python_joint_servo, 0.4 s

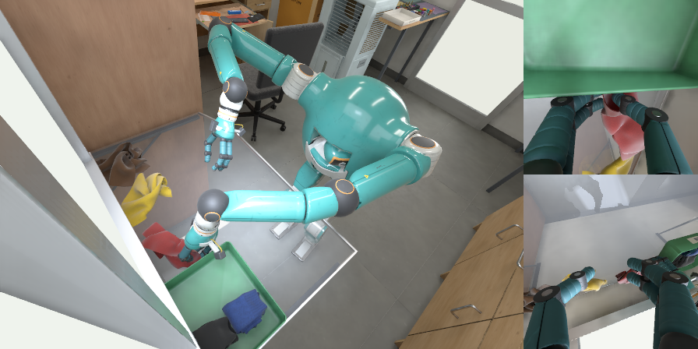R joints 127 95 -91 135 77 -58 -6, 501 -211 949, 54 20 -82, 7 96 28, 45, tips 0 -32 145, 12 31 146, -12 31 146. L joints 119 18 -79 35 -94 74 41, 710 -31 861, 28 -7 -96, 96 -4 28, 7, tips 0 10 146, 12 -13 146, -12 -15 146. Torso joints 378. Base. Camera 814 228 1574, -50 -38 -78, -71 69 12
right.servo_j([2.209, 1.663, -1.583, 2.349, 1.347, -1.013, -0.113])
right.gripper.move(0.045)
right.move_thumb(0.000, -0.032, 0.145)
right.move_index(0.012, 0.031, 0.146)
right.move_middle(-0.012, 0.031, 0.146)
left.servo_j([2.084, 0.316, -1.371, 0.606, -1.643, 1.300, 0.708])
left.gripper.move(0.007)
left.move_thumb(0.000, 0.010, 0.146)
left.move_index(0.012, -0.013, 0.146)
left.move_middle(-0.012, -0.015, 0.146)
torso.move(0.378)
base.move(0.000, 0.000, 0.000)

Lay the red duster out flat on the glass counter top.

left.servo_j([2.082, 0.318, -1.372, 0.611, -1.644, 1.298, 0.711])
left.gripper.move(0.000)
left.move_thumb(0.000, 0.002, 0.146)
left.move_index(0.012, -0.006, 0.146)
left.move_middle(-0.012, -0.008, 0.146)
